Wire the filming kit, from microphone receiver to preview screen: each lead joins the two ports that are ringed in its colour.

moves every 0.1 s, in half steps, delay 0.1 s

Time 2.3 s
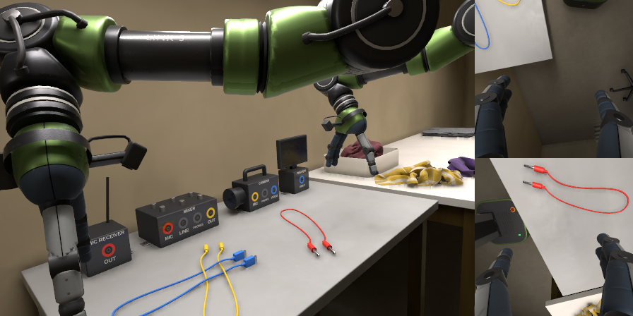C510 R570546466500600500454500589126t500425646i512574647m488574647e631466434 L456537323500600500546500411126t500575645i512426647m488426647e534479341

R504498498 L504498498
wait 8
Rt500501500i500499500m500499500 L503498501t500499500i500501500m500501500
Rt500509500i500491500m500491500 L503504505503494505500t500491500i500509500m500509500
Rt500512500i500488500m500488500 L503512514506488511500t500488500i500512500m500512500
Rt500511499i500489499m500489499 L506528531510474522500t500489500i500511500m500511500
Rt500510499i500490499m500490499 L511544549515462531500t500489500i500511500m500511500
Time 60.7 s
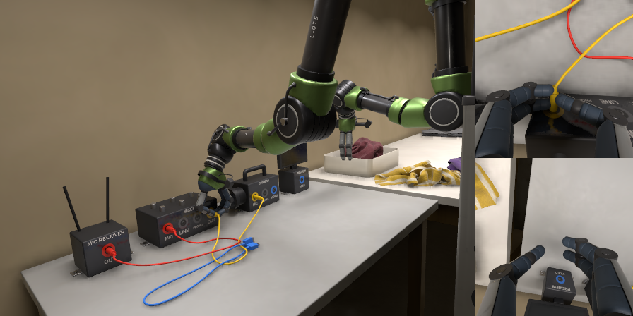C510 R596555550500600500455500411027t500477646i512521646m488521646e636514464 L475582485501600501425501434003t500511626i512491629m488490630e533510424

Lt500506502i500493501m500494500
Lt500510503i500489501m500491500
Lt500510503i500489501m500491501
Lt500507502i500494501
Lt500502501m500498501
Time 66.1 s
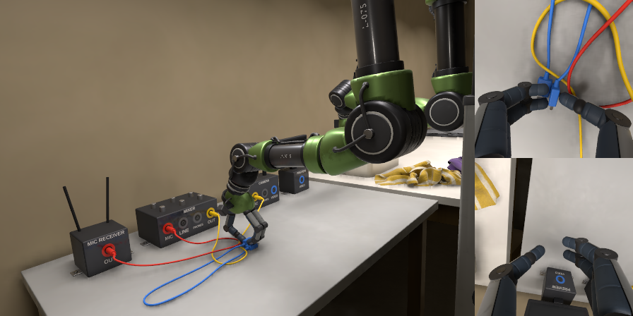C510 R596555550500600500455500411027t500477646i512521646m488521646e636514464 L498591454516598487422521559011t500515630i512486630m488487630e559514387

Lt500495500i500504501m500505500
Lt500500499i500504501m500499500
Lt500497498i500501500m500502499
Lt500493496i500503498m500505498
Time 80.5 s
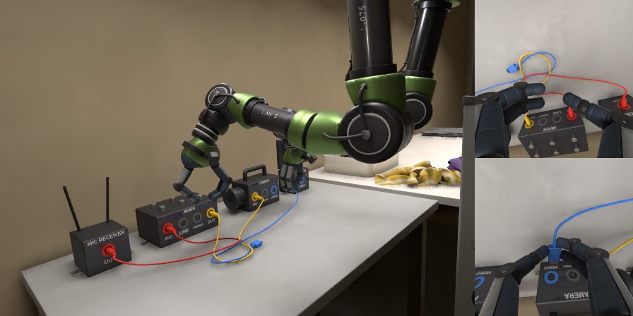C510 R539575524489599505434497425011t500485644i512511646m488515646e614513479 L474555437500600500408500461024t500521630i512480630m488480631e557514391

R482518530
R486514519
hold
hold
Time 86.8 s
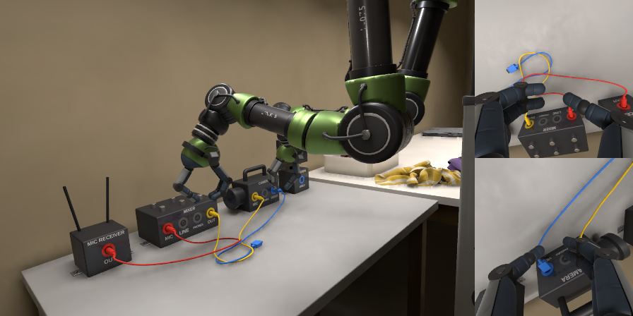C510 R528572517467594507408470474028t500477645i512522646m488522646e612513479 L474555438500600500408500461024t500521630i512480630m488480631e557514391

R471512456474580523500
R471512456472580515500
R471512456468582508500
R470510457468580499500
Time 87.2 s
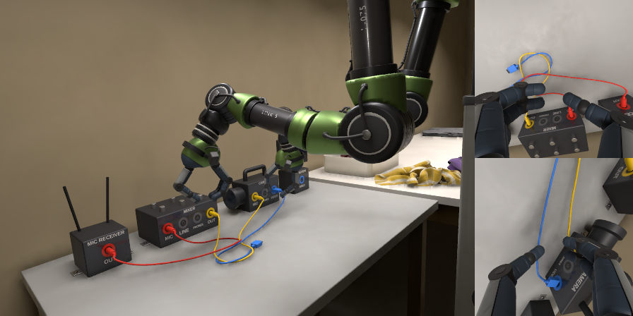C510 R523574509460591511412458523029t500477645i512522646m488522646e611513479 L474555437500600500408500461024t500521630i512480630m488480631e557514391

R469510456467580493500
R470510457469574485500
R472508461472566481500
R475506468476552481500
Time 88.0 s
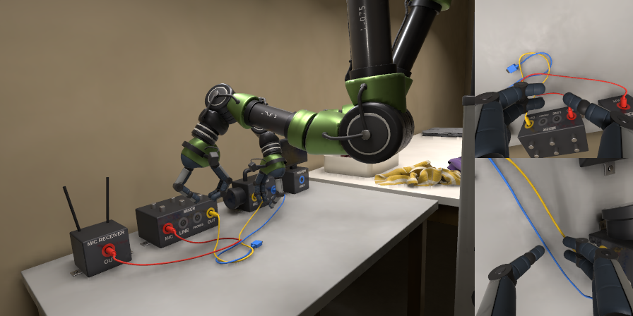C510 R515577498482598507445484582029t500477645i512522646m488522646e597509483 L474555437500600500408500461024t500521630i512480630m488480631e557514391

hold
hold
B499500504
B496501516
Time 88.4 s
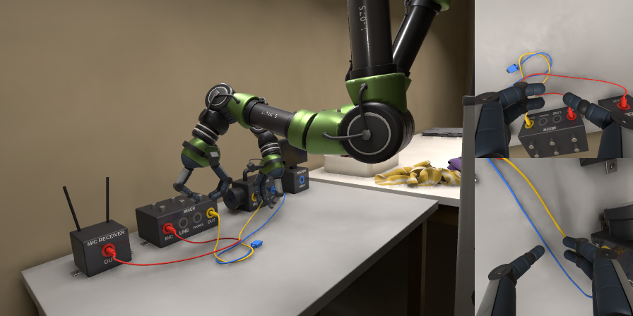C510 R515577497482598506445485582029t500477645i512522646m488522646e597508483 L474555437500600500408500460024t500521630i512480630m488480631e557514391

B491502533
B486502550
B482502562
B480503569
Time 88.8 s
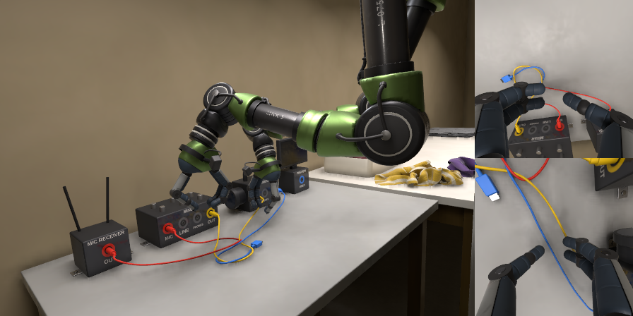C510 R508577481481598504435485575029t500477645i512522646m488522646e593509478 L476555417500600500414500449024t500521630i512480630m488480631e565514381

B480503570
B482503565
B485502556
B489502542
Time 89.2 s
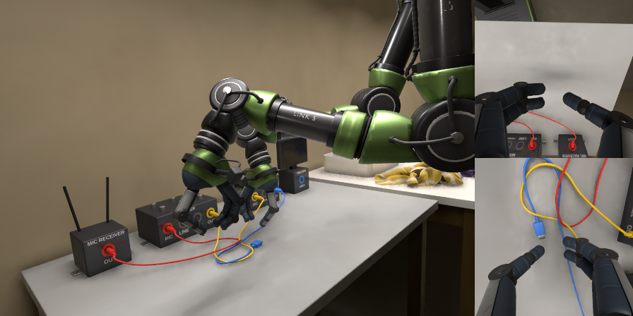C510 R504577456481598500423485561029t500477645i512522646m488522646e586508468 L484555386500600500425500434024t500521630i512480630m488480631e577514369

B494501525
hold
hold
hold
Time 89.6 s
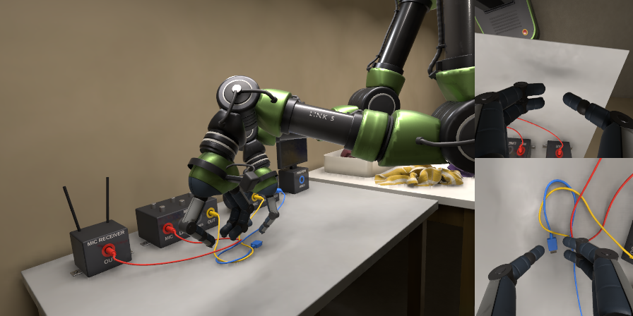C510 R503577451481598499420485558029t500477645i512522646m488522646e585508466 L486555380500600500428500431024t500521630i512480630m488480631e580514366

hold
hold
hold
R506512506501498490500
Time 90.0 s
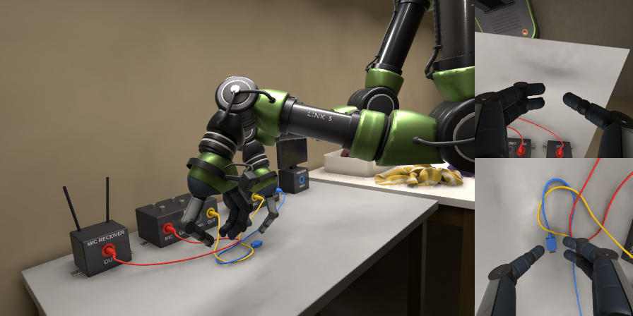C510 R503577451481598499420485558029t500477645i512522646m488522646e585509466 L486555380500600500428500431024t500521630i512480630m488480631e580514366

R508528514500498479500
R507544517500496470500
R506548515502496470500
R507544508502496478500
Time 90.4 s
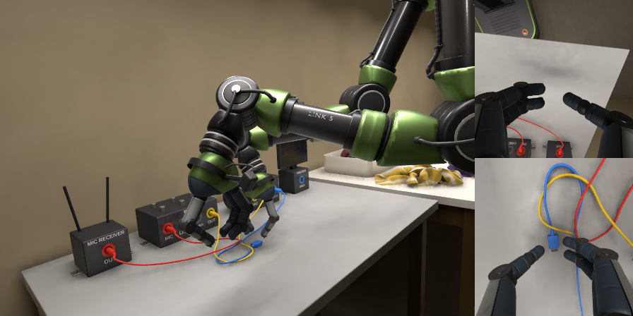C510 R504583453495600500418496556029t500477645i512522646m488522646e576504466 L486555380500600500428500431024t500521630i512480630m488480631e580514366

R506536503
R503524496
R498514492
R493506488 L503498501
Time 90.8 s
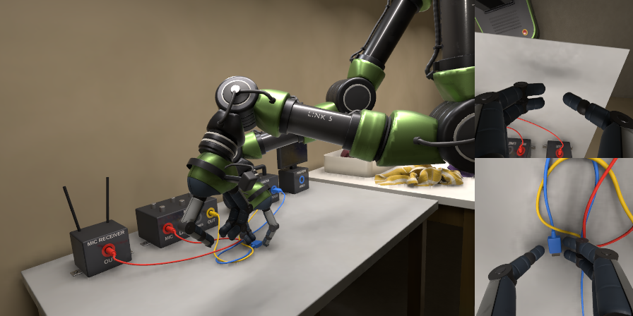C510 R504588453500600500417499556029t500477645i512522646m488522646e570501466 L486555380500600500428500431024t500521630i512480630m488480631e580514366

R492504486
R492504489
R496506493t500499500
R500506496
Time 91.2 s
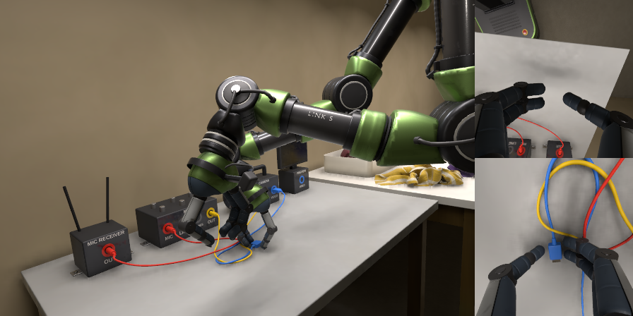C510 R503589451500600500417500556028t500477645i512522646m488522646e568499465 L486555380500600500428500431024t500521630i512480630m488480631e580514366

Rt500503500i500496500m500496500
hold
Rt500504500i500496500m500496500
R503506501500500500500i500495500m500496500
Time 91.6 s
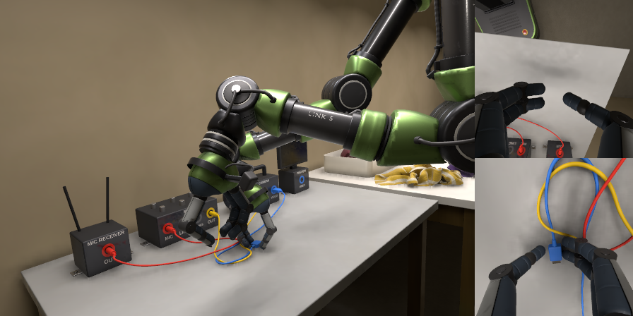C510 R503589451500600500417500556024t500479645i512520646m488519646e568499465 L486555380500600500428500431024t500521630i512480630m488480631e580514366

Rt500504500m500496500
Ri500496500m500496500
Rt500504500i500496500m500496500
Ri500496500m500496500
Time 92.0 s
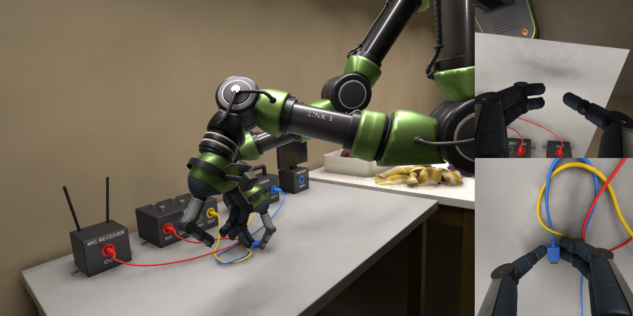C510 R502589451500600500417500556018t500481645i512516646m488516646e567499465 L486555380500600500428500431024t500521630i512480630m488480631e580514366

Rt500499500i500496500m500501500
R503506501i500496500m500501500
Ri500495500
hold
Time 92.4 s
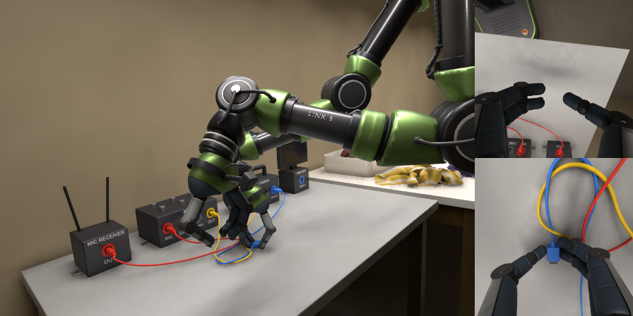C510 R502589451500600500417500556017t500480645i512512646m488516646e567499465 L486555380500600500428500431024t500521630i512480630m488480631e580514366

Rt500499500i500495500
Ri500495500
Ri500495500
Rt500499500i500495500
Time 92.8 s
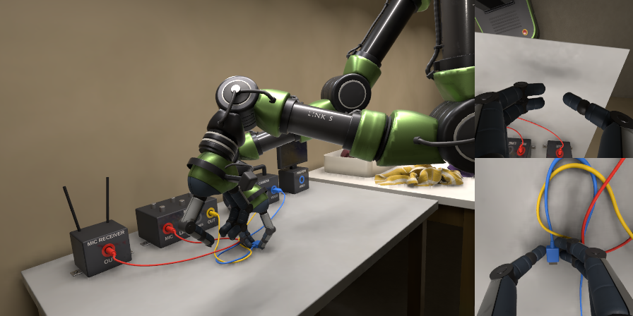C510 R502589451499600500417499556016t500479645i512509647m488516646e567499465 L486555380500600500428500431024t500521630i512480630m488480631e580514366

Rt500502499i500498499m500498499
Rt500511496i500492496m500491497
Rt500520492i500486493m500485494
Rt500521491i500484492m500484494
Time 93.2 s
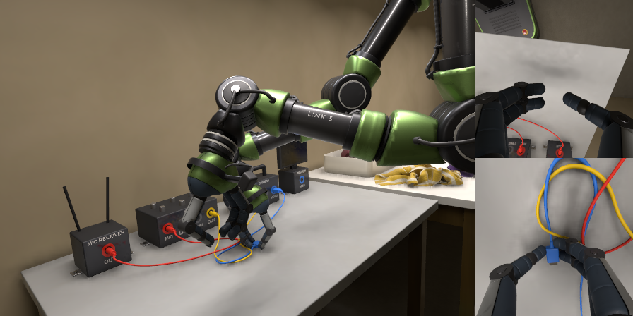C510 R502589451499600500417499556012t500482644i512507645m488514645e567499465 L486555380500600500428500431024t500521630i512480630m488480631e580514366

Rm500485494
hold
hold
R504496500499500503500
R506486499499502507500
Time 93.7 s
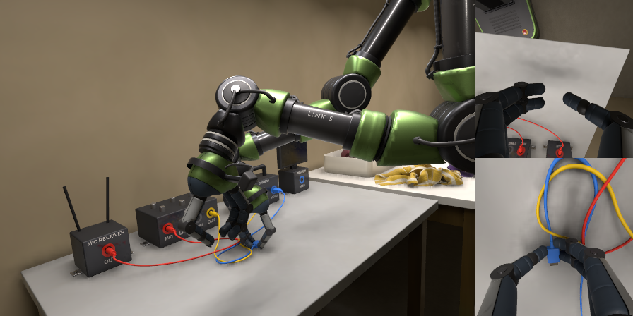C510 R502589451499600500417499556011t500483643i512507645m488514645e568499465 L486555380500600500428500431024t500521630i512480630m488480631e580514366

R508470502501502513500
R511456508500502521500
R521450518502498529500
R534452534504492532500
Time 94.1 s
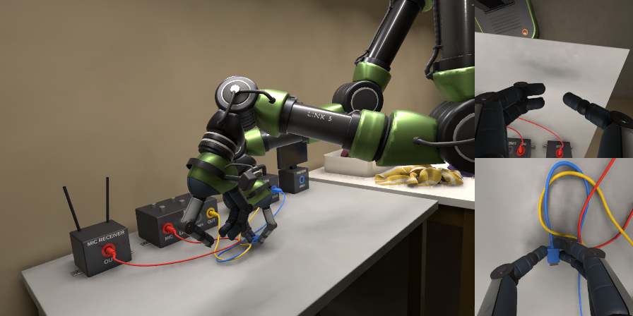C510 R503583451489599500418491556011t500483643i512507645m488514645e579506466 L486555380500600500428500431024t500521630i512480630m488480631e580514366

R551462552509482534500
R564474567514474533500
R573486579518468529500
R576492584521464522500
